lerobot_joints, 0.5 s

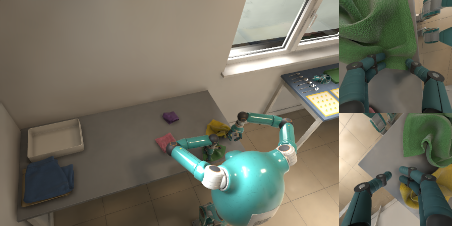R joints 63 58 -58 113 84 -90 15, 375 -175 84, -11 8 -99, 63 77 -1, 15, tips 0 -17 145, 12 16 146, -12 15 146. L joints 69 38 -77 117 -114 86 -104, 329 57 20, 4 0 -100, -96 28 -4, 43, tips 0 31 146, 12 -29 146, -12 -29 147. Torso joints 487. Base. Camera -417 714 1567, 60 -26 -76, -32 -95 7
{"right_j1.pos": 62.8, "right_j2.pos": 57.7, "right_j3.pos": -58.3, "right_j4.pos": 113.2, "right_j5.pos": 84.4, "right_j6.pos": -89.6, "right_j7.pos": 15.1, "right_grip.pos": 12, "right_thumb_x.pos": 0.0, "right_thumb_y.pos": -16.9, "right_thumb_z.pos": 145.3, "right_index_x.pos": 11.5, "right_index_y.pos": 15.8, "right_index_z.pos": 146.2, "right_middle_x.pos": -11.5, "right_middle_y.pos": 15.2, "right_middle_z.pos": 146.3, "left_j1.pos": 69.5, "left_j2.pos": 38.3, "left_j3.pos": -77.2, "left_j4.pos": 116.8, "left_j5.pos": -114.5, "left_j6.pos": 85.9, "left_j7.pos": -104.0, "left_grip.pos": 34, "left_thumb_x.pos": 0.0, "left_thumb_y.pos": 30.8, "left_thumb_z.pos": 145.5, "left_index_x.pos": 11.5, "left_index_y.pos": -29.4, "left_index_z.pos": 146.3, "left_middle_x.pos": -11.5, "left_middle_y.pos": -28.9, "left_middle_z.pos": 146.6, "t1.pos": 487.2, "forward.pos": 0.0, "left.pos": 0.0, "turn_left.pos": 0.0}

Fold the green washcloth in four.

{"right_j1.pos": 62.8, "right_j2.pos": 57.8, "right_j3.pos": -58.3, "right_j4.pos": 113.3, "right_j5.pos": 84.4, "right_j6.pos": -89.6, "right_j7.pos": 15.1, "right_grip.pos": 13, "right_thumb_x.pos": 0.0, "right_thumb_y.pos": -17.2, "right_thumb_z.pos": 145.4, "right_index_x.pos": 11.5, "right_index_y.pos": 16.3, "right_index_z.pos": 146.4, "right_middle_x.pos": -11.5, "right_middle_y.pos": 15.5, "right_middle_z.pos": 146.4, "left_j1.pos": 69.8, "left_j2.pos": 37.9, "left_j3.pos": -77.2, "left_j4.pos": 115.1, "left_j5.pos": -114.4, "left_j6.pos": 85.5, "left_j7.pos": -105.0, "left_grip.pos": 21, "left_thumb_x.pos": 0.0, "left_thumb_y.pos": 22.9, "left_thumb_z.pos": 145.5, "left_index_x.pos": 11.5, "left_index_y.pos": -21.8, "left_index_z.pos": 146.2, "left_middle_x.pos": -11.5, "left_middle_y.pos": -19.2, "left_middle_z.pos": 146.5, "t1.pos": 487.0, "forward.pos": 0.0, "left.pos": 0.0, "turn_left.pos": 0.0}
